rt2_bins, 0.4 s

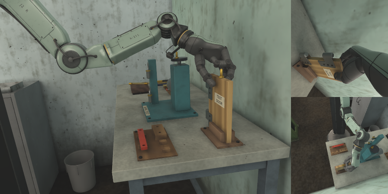R 766 29 182, 15 -65 -74, 97 23 0, 19, tips 20 37 149, 31 75 150, 8 75 150, -13 49 79. Camera 627 -657 339, -13 95 -27, 99 11 -8

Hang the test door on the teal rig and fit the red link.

0 128 128 128 128 128 128 255 128 129 128 128 122 128 128 123 128 128 128 128
